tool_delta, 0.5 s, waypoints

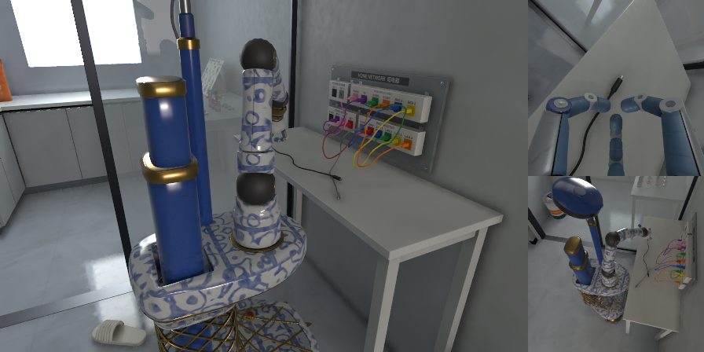R 31 395 1341, -8 79 61, 80 -32 51, 17, tips 0 -17 132, 14 8 132, -14 8 133. Base. Camera 443, 0 39 92, 100 1 0

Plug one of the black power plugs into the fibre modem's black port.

R502498553500500500502t500499500i501500500m499501500 B500500500
